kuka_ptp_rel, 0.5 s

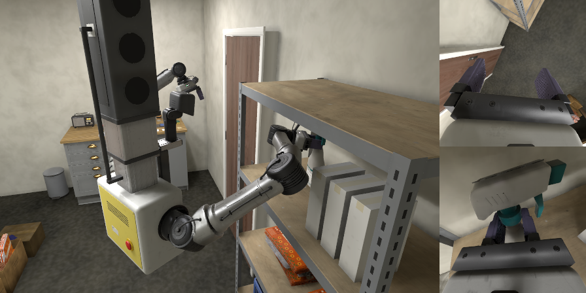R joints 137 39 -124 94 -135 93 92, 625 -373 216, 63 -75 -17, -77 -64 0, 32. L joints 149 36 -119 63 142 -99 105, 509 277 308, 20 -36 -91, -94 20 -29, 94. Torso joints 535. Base. Camera -423 -835 631, 66 65 -37, 70 -71 -1

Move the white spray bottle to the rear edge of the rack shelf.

R: PTP_REL {A1 -2.36, A2 -1.70, A3 -0.73, A4 -7.40, A5 -0.54, A6 0.19, A7 -0.68}
R: GRIP(0.0)
SET_base({forward 0.3, left -0.1, turn_left 0.00})
